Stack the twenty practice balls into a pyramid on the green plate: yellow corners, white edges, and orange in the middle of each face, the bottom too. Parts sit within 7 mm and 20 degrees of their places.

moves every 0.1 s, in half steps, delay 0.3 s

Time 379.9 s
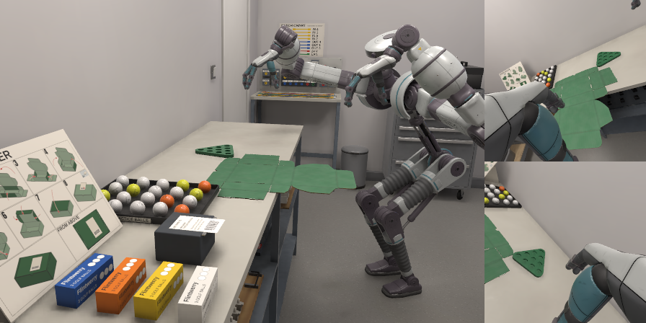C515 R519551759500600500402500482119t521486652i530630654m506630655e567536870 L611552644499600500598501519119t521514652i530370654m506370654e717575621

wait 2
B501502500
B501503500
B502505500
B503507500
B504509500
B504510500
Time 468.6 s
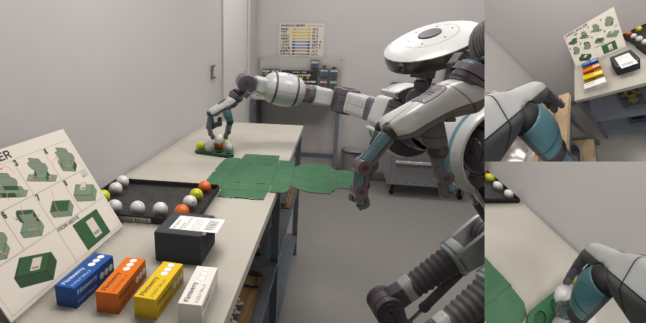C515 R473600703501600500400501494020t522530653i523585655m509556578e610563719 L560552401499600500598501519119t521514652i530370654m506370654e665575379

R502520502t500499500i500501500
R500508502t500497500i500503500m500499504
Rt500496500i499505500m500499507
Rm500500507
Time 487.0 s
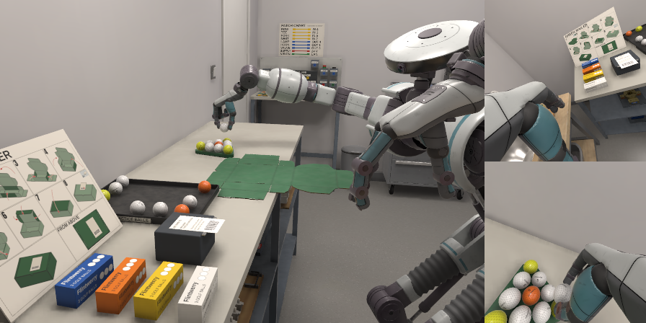C515 R477595729501600500414500552023t522527653i523585654m509556579e612563720 L560552401499600500598501519119t521514652i530370654m506370654e665575379

R500516500t500499500
R500508500t500499500i500501500
Rt500497500i499503500
Rt500496500i499505500
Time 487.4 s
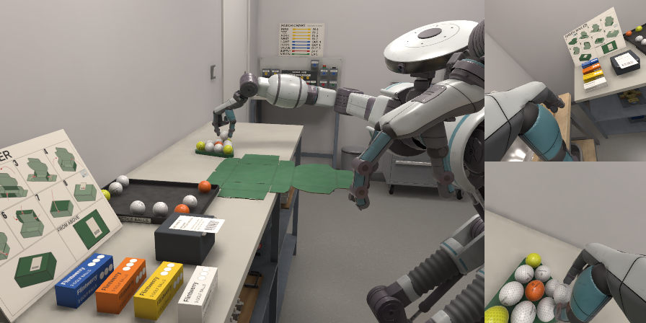C515 R477602729500600501415500552025t522526653i522586655m509556579e614564720 L559552402499600500598501519119t521514652i530370654m506370654e665575379

R500498500t500497500i499505500m500499503
R500488498t500499500m500499507
R499478490t500501500m500500507
R496478459m499500508
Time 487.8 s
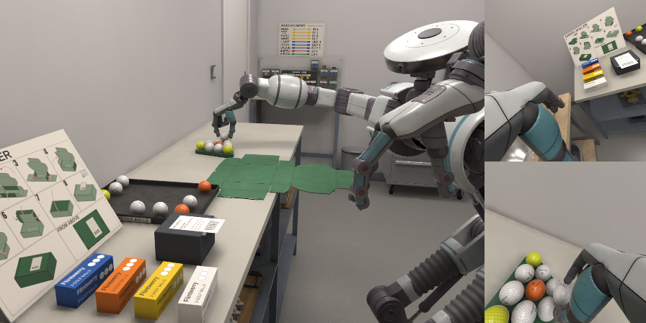C515 R477603729500600501415500552030t522523653i522590655m509556579e614564720 L559552402499600500598501519119t521514652i530370654m506370654e665575379

R493488425500502498500m499500507
R489496399500504498500
R488498388500506500500
R489498384500506500500m500500502
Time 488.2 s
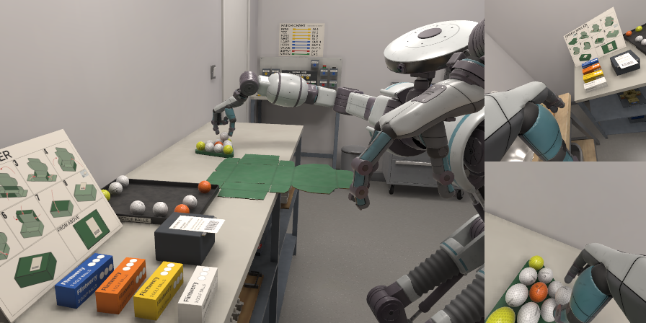C515 R476600724500600501415500552030t522523653i522592655m509555588e613563720 L560552402499600500598501519119t521514652i530370654m506370654e665575379

R489496382
R487496384500504498500
R487498384500506498500
R487500384498506498500
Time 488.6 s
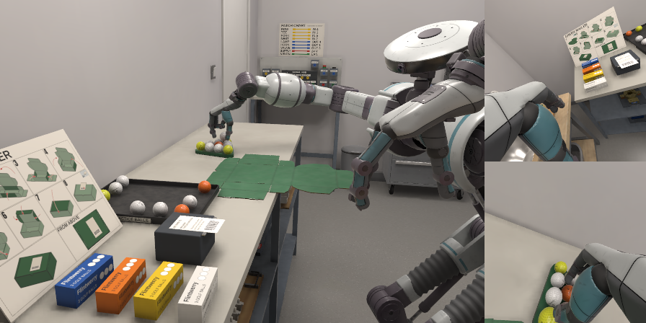C515 R474599702500600501417499556030t522523653i522593655m508554592e608561719 L559552402499600500598501519119t521514652i530370654m506370654e665575379

R489500384498506500500e438480480 Le500502498
R489500384500506500500
R489496378500506500500
R488498374500504498500
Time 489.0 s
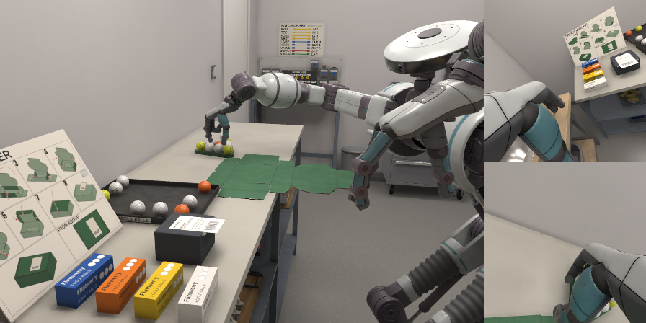C515 R471598679500600501419500559030t522523653i522593655m508554593e597559716 L559553402499600500598501519119t521514652i530370654m506370654e665574379

R489502384500504498500
R487500384500506500500
R489500384500506500500e416474452
R487500384498506500500e417472448
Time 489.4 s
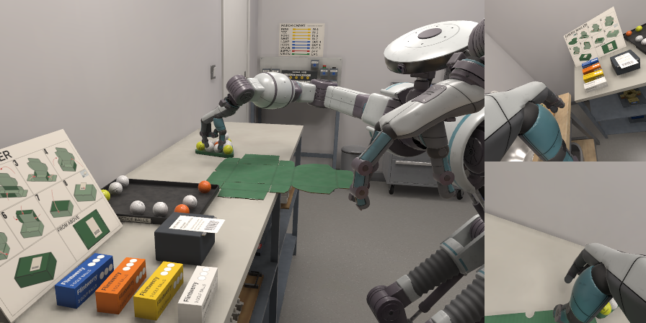C515 R469598655500600501421499562030t522523653i522593655m508554593e583554711 L559553401499600500598501519119t521514652i530370654m506370654e665574379

R489498384498506498500e415474442
R489502382500506498500e414476436
R487500382e416478432
R487502384500504500500e419480426
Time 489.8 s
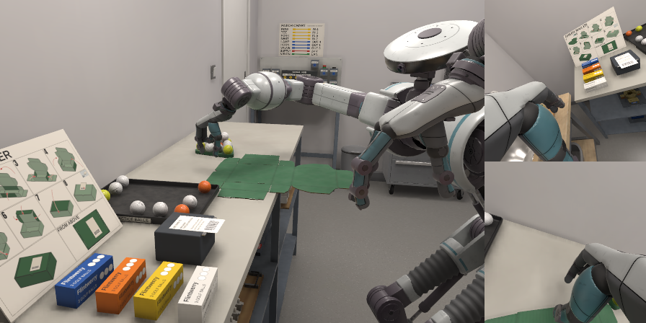C515 R466598632500600501424499565030t522523653i522593655m508554593e566549702 L559552402499600500598501519119t521514652i530370654m506370654e665574379

R489502384500506500500e421484422
R489502384500506500500e424482416
R489502384500506500500e426484411
R489504384e430486407
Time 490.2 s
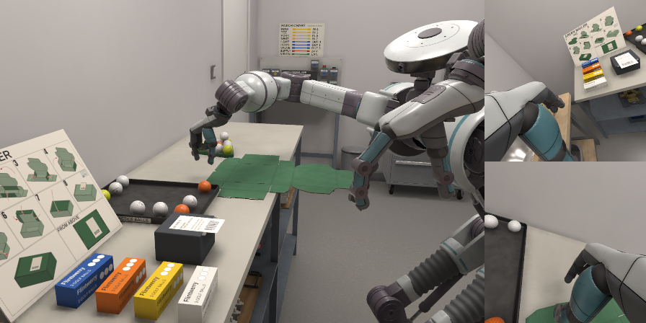C515 R464599608500600501426500568030t522523653i522593655m508554593e549545688 L559553402499600500598501519119t521514652i530370654m506370654e665574379

R489504384500506500500e433494403
R487502384500506500500e437496400
R489506384500506500500e446476394
R489508384500504500500e454466393
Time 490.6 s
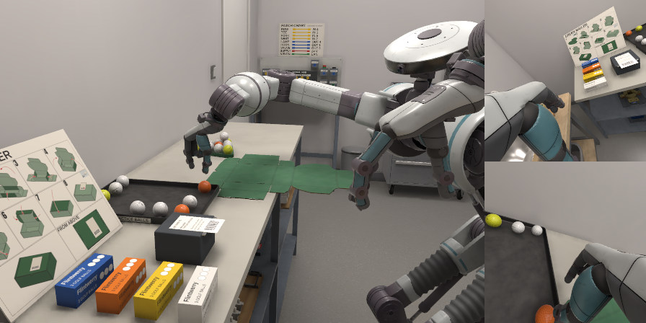C515 R462599585500600501429499570030t522523653i522593655m508554593e534542671 L559552402499600500598501519119t521514652i530370654m506370654e665575379

R489504384500504500500e462450388
R489506384498506500500e467460386
R489508386498506502500e469476385
R490514391500506502500e472500393
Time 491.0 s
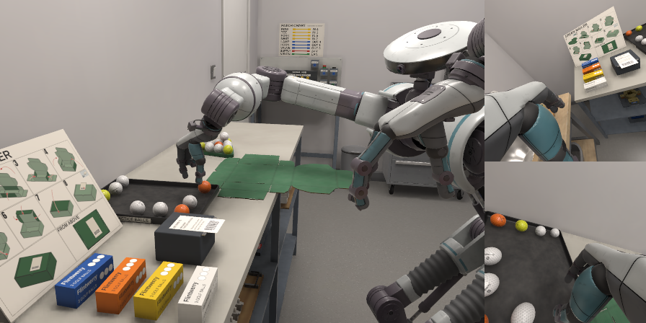C515 R459600562501600501432499573030t522523653i522593655m508554593e523538649 L559553402499600500598500519119t521514652i530370654m506370654e665574379

R489518399500504500500e476508395
R491522421500504500500
R493522445500504502500
R498516474
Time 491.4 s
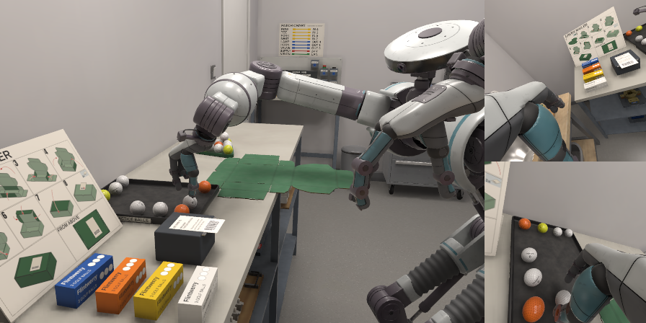C515 R457602539501600501435499576030t522523653i522593655m508554593e516533626 L560553402499600500598501519119t521514652i530370654m506370654e665574379

hold
R500498502498500500500
hold
hold
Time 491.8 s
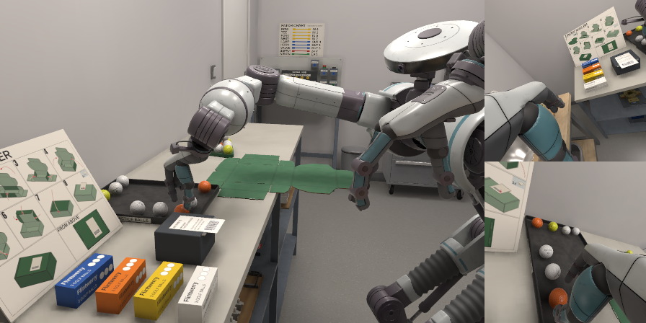C515 R456606529500600502437499578030t522523653i522593655m508554593e513536613 L559553401499600500598501519119t521514652i530370654m506370654e665575379

R502518496
R505532494498500502500t499502500i500498500
R505536494t500505500i501494500
R500524498t500508500i501491500
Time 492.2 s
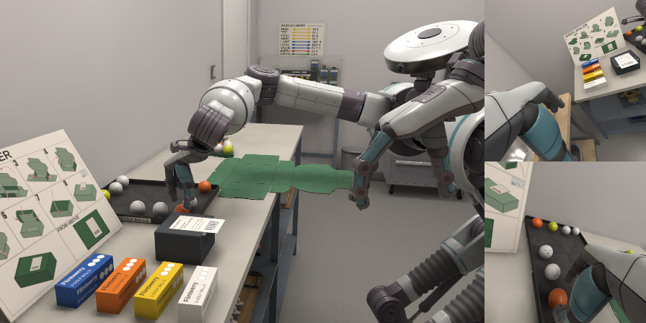C515 R456606529501600501437500578030t522523653i522593655m508554593e513536614 L559552402499600500598501519119t521514652i530370654m506370654e665575379

R500512500t500510500
Rt500499500i500498500
Rt500501499i500496499m500500499
R498502500t500505498i501491498m500500496
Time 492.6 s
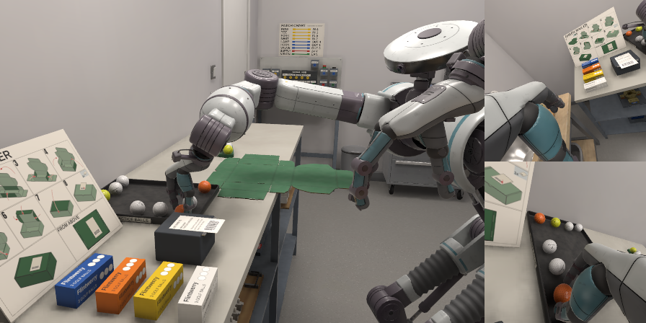C515 R456612528500600500437500578022t522528653i522587655m508554593e512539613 L559552402499600500598501519119t521514652i530370654m506370654e665575379

R498488500t501510498i502489498
R500470504m500500496e504478504 Le500500500
R502448524t501511498m500500496e510466525
R503434551500496500500m500500496e519444550
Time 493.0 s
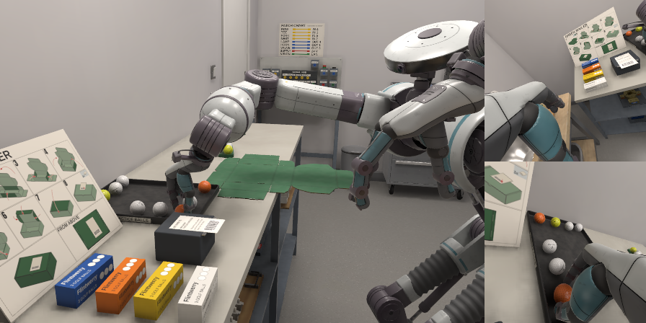C515 R456612528500600500437500578022t521528653i522586655m508555590e512539613 L559552402499600500598501519119t521514652i530370654m506370654e665575379

R506438583500494500500m500500496e529434577
R506450605500494498500m500500496e535446598
R507462617500494498500e538468612
R507472619500492498500m500500496e539488616
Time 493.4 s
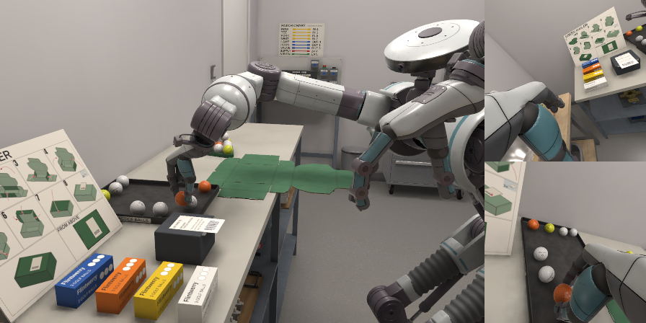C515 R456602535499600500436500577021t522528653i523585655m508555585e514533618 L559553401499600500598501519119t521514652i530370654m506370654e665575379

R507476619500492500500e543496615
R507482619500492500500e550498613
R507484619500494500500m500501498e554508614
R507486621500494498500e554524610
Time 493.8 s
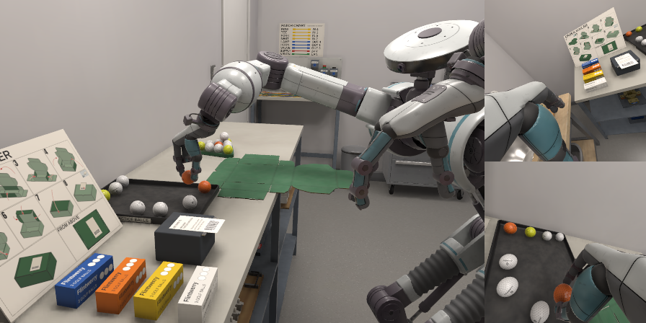C515 R458594558500600500432500573021t522528653i523585655m508555581e522525640 L559552402499600500598501519119t521514652i530370654m506370654e665575379

R506488623500494498500e558528606
R504490623500492498500e565522601
R507490621502492500500e569518595
R509494621502492500500e572526591
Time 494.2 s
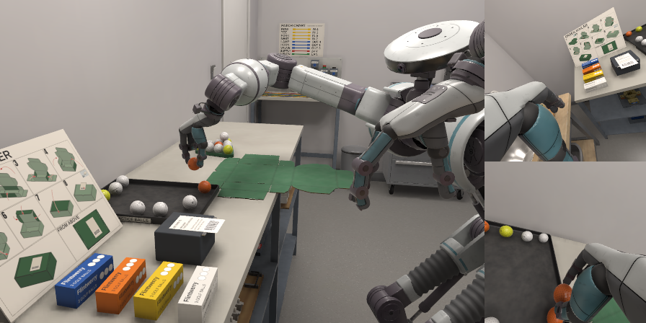C515 R460591582500600499428501570022t522528653i523585655m508556578e532527662 L560553401499600501598501519119t521514652i530370654m506370654e665575379

R507494621500494500500e576526588
R507496621500494500500e579528582
R507496621500494500500e577538576
R507498621500492500500t502511499i500490498
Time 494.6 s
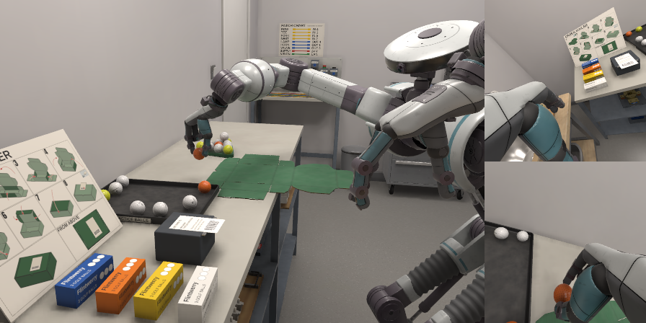C515 R461590607500600500425500566022t522528653i523585655m508556578e546532682 L560552401499600500598501519119t521514652i530370654m506370654e665575379

R505498621500492500500
R507500621500492500500e577556559
R507498621500494502500e576548551
R506502623502494502500
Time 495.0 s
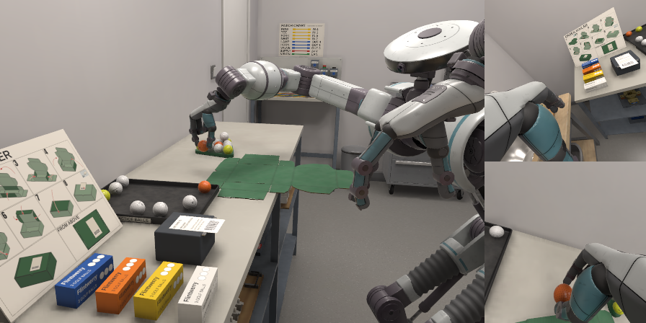C515 R462589632501600500421501562022t522529653i522585655m508556578e562539697 L559552402499600500598501519119t521514652i530370654m506370654e665575379

R507500621502492502500
R507502621500492500500
R506502623500494500500
R506502623500494500500
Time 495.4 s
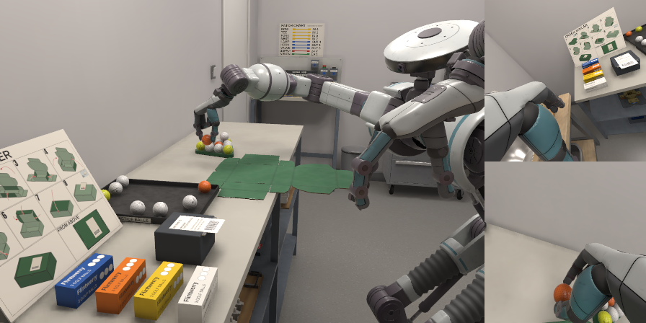C515 R464589656500600500418500558022t522529653i522586655m508556578e577548708 L559552402499600500598501519119t521514652i530370654m506370654e665575379

R507504621500492502500
R507504621500492502500
R507504621500492502500
R507506621502494500500
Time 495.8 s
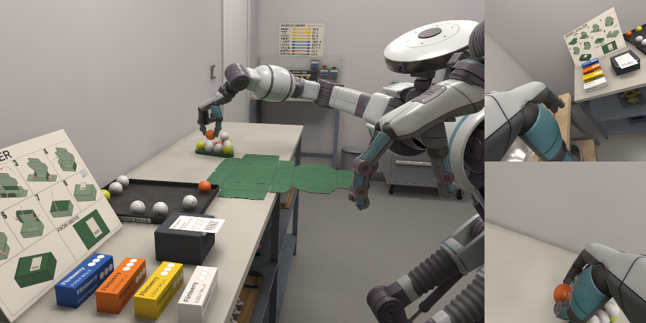C515 R465590681501600500415501553022t523529653i522586655m508556578e590555714 L559552402499600500598501519119t521514652i530370654m506370654e665575379

R507508617502494500500
R506508607500494502500
R506506589500494502500
R504508565502494502500
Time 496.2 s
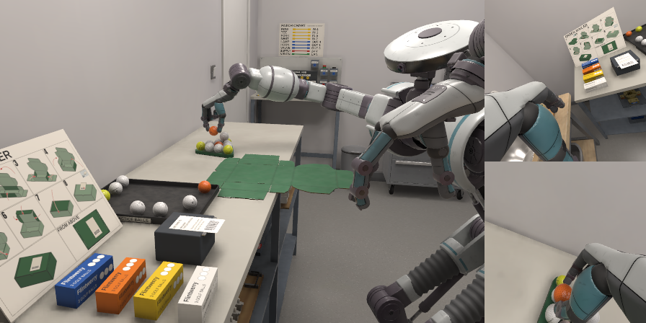C515 R467591705501600500413501549022t523529653i522586655m508556578e600559717 L560552402499600500598501519119t521514652i530370654m506370654e665575379

R501504534
hold
R500500500500500500500
hold
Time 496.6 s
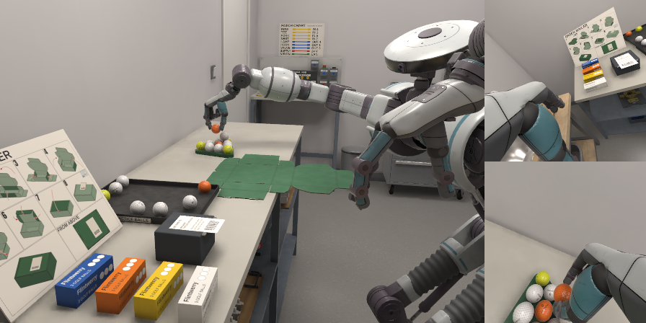C515 R468593722500600500410500544022t523529654i522586655m508556578e604560718 L560552402499600500598501519119t521514652i530370654m506370654e665575379

hold
R498518500
R494534497t500508498i501492498
R496544498t500503500i500497500
R498536500t500499500i500501500
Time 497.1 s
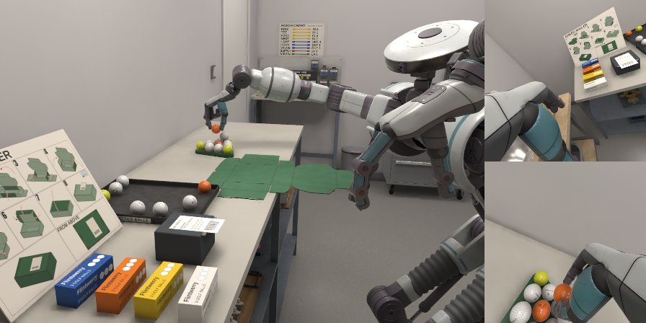C515 R468593722500600500410500544022t523529654i522586655m508556578e605560718 L559552402499600500598501519119t521514652i530370654m506370654e665575379

R502528502
R502518500t500499500i500501500
R502508500t500499500i500501500
Rt500497500i499504500m500500501
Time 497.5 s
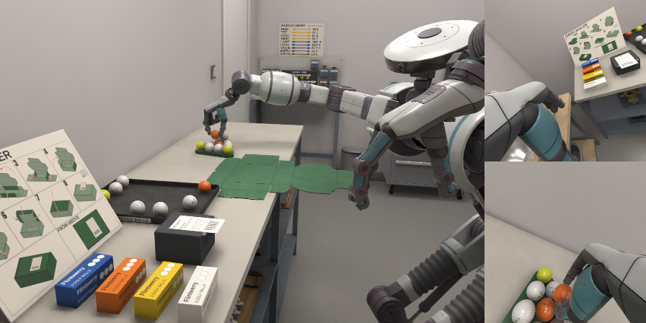C515 R467600722500600500410500544023t522528654i522587655m508556578e605561718 L559553402499600500598501519119t521514652i530370654m506370654e665575379

Rt500495500i499507500m500499505
R500498498i499505500m500500507
R500488498t499498500m500500507
R499478490500498500500m500500508
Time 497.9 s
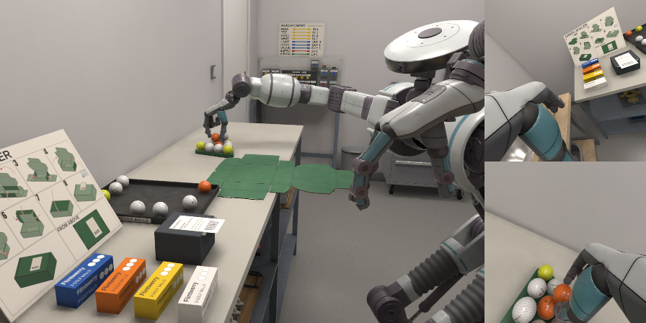C515 R468602722500600500410500544026t522527654i522589655m508556578e606561718 L559552402499600500598501519119t521514652i530370654m506370654e665575379

R500480460500494500500i500499500m500500506
R501488426500490500500m500499505
R501496400500484500500m500500502
R500498390500480500500m500500502
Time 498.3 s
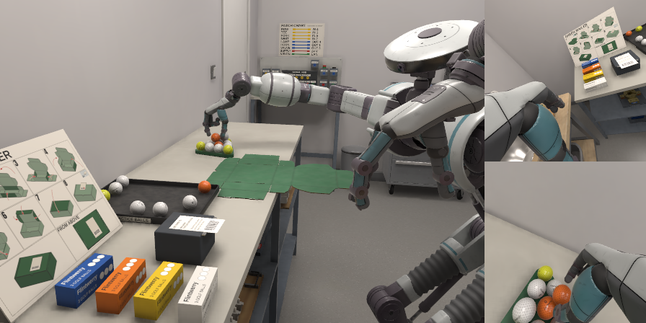C515 R468600722500600500410500544031t522523654i521594655m508555587e605561718 L559552402499600500598501519119t521514652i530370654m506370654e665575379

R501498386500478498500
R501498384498478498500
R501498384498478500500
R501500384498476500500
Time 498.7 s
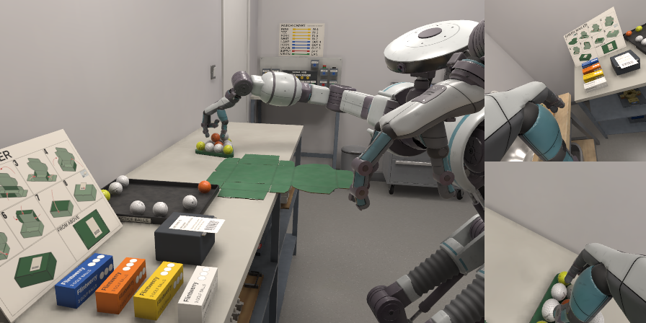C515 R468599704500600500406500535031t521523654i521593655m509554592e604560718 L559552402499600500598501519119t521514652i530370654m506370654e665575379

R501498386500476500500
R501500386498478500500
R499500383498478500500e461488488 Le500500498
R501502386498478500500e459486486
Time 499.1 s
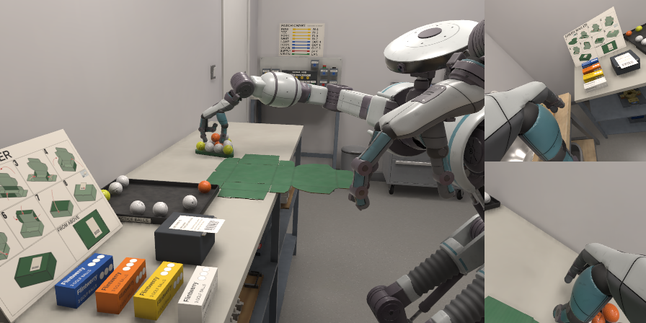C515 R468598680500600500402500520031t521523654i521593655m509554593e600559717 L559552402499600500598501519119t521514652i530370654m506370654e665575379

R501500382500476500500e453482484
R501502380500476498500e450482479
R499502383498476500500e448480479 Le498500500
R501504384498476500500
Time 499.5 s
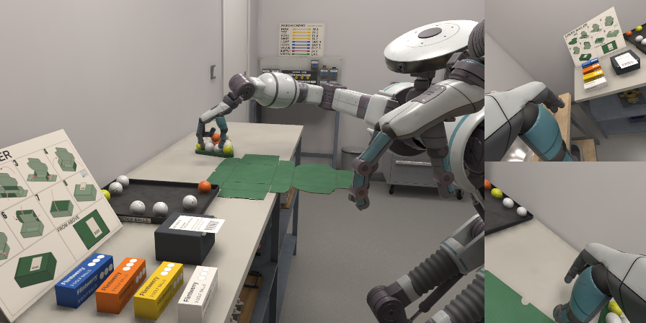C515 R467598658500600500400500505031t521523654i521593655m509554593e593557715 L559552402499600500598501519119t521514652i530370654m506370654e665574379

R501502386498478500500
R501502386498478500500
R501504386498478500500e439482466
R501504386500476500500e439476464
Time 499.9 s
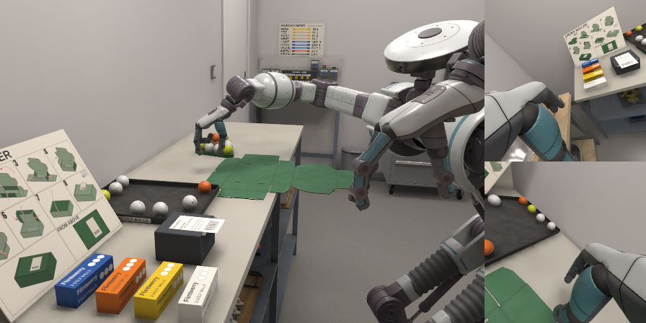C515 R468599634500600500401500488031t521523654i521593655m509554593e582554711 L559553402499600500598500519119t521514652i530370654m506370654e665575379

R501504386500476500500
R501506386498478500500
R502508390498478500500
R502512398498478500500e442486454
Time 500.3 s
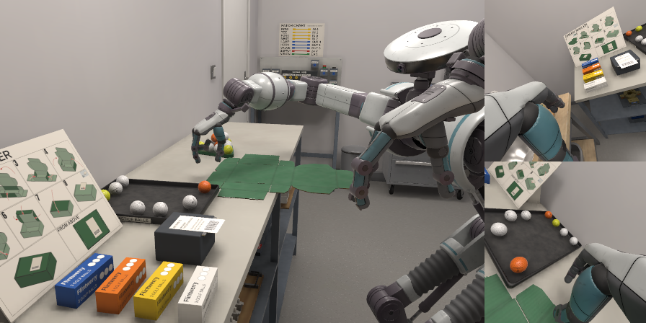C515 R468599611500600500404500473031t521523654i521593655m509554593e569550704 L559552402499600500598501519119t521514652i530370654m506370654e665575379

R502514420498478500500
R499514444500482500500
R501510470498490500500
hold
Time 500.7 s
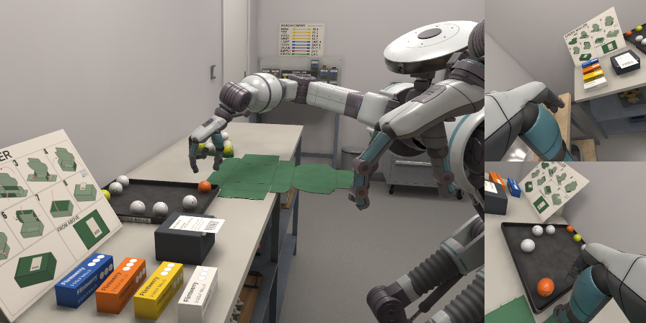C515 R468601588500600500409500458031t521523654i521593655m509554593e556547695 L559552402499600500598501519119t521514652i530370654m506370654e665575379

hold
hold
hold
R498522504500500502500
